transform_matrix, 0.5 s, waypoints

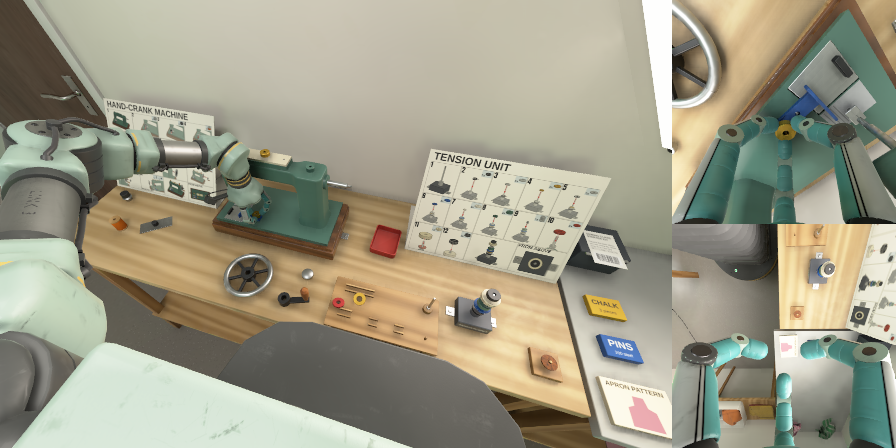R 304 -348 397, 0 0 -100, 86 -51 0, 40, tips 0 -28 133, 24 14 133, -24 14 133. L 545 401 84, 11 3 -99, 33 94 6, 19, tips 0 18 147, 13 -8 146, -17 -9 146. Base. Head 16 51. Camera 99 21 689, 61 17 -77, 27 -96 0
right matrix: 0.510 0.860 0.001 0.304 0.860 -0.510 -0.004 -0.348 -0.003 0.003 -1.000 0.397; gripper: 0.040; thumb: 0.000 -0.028 0.133; index: 0.024 0.014 0.133; middle: -0.024 0.014 0.133
left matrix: -0.938 0.330 0.108 0.545 0.335 0.942 0.030 0.401 -0.092 0.064 -0.994 0.084; gripper: 0.019; thumb: 0.000 0.018 0.147; index: 0.013 -0.008 0.146; middle: -0.017 -0.009 0.146
base: 0.000 0.000 0.000
head: 0.276 0.883

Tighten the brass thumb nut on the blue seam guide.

right matrix: 0.510 0.860 0.001 0.304 0.860 -0.510 -0.003 -0.348 -0.001 0.003 -1.000 0.397; middle: -0.025 0.014 0.132
left matrix: -0.912 0.396 0.110 0.545 0.402 0.915 0.035 0.400 -0.087 0.076 -0.993 0.085; gripper: 0.004; thumb: 0.000 0.004 0.140; index: 0.001 0.002 0.138; middle: -0.001 -0.002 0.138
base: 0.000 0.000 -0.001
